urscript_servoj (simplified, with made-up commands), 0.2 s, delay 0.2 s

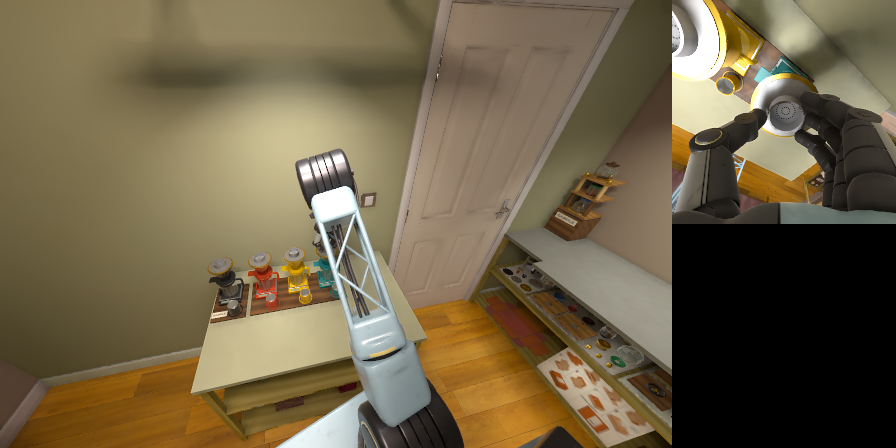R joints 3 46 -18 84 17 52 44, 804 -190 264, 0 0 -100, 33 -94 0, 52, tips 0 -36 177, 30 29 177, 0 39 179, -30 28 178. Torso joints 630. Base. Camera 19 163 999, 73 -38 -58, -46 -89 0
servoj([0.0484, 0.7984, -0.3164, 1.4727, 0.2919, 0.9130, 0.7759])
rq_move(168)
set_thumb([0.000, -0.036, 0.177])
set_index([0.030, 0.029, 0.177])
set_middle([0.000, 0.039, 0.179])
set_ring([-0.030, 0.028, 0.178])
set_torso([0.630])
set_base([0.000, 0.000, 0.0000])

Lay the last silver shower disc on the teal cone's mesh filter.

servoj([0.0411, 0.6487, -0.3363, 1.6522, 0.2680, 0.8823, 0.7452])
rq_move(131)
set_thumb([0.000, -0.048, 0.176])
set_index([0.030, 0.045, 0.178])
set_middle([0.000, 0.049, 0.178])
set_ring([-0.030, 0.046, 0.178])
set_base([0.000, 0.000, -0.0002])
